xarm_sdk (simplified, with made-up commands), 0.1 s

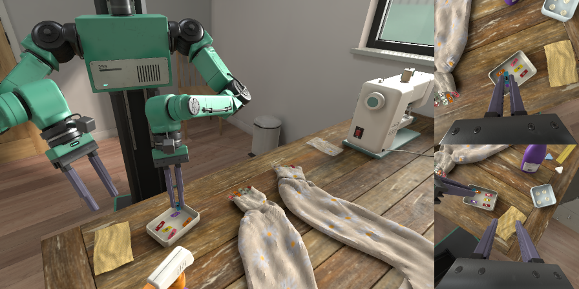R 495 -99 134, 33 32 -89, 68 -73 0, 40. L 480 59 67, 38 0 -93, 0 -100 -1, 9. Camera 964 2 505, -82 27 -50, 31 95 0
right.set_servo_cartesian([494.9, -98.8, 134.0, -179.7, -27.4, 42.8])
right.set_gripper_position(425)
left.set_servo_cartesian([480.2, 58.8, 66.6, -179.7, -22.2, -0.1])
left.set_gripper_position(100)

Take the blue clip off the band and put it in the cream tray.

right.set_servo_cartesian([495.1, -98.7, 134.1, -179.8, -27.3, 42.8])
left.set_servo_cartesian([483.4, 49.5, 63.5, -179.7, -22.1, -1.3])
left.set_gripper_position(60)
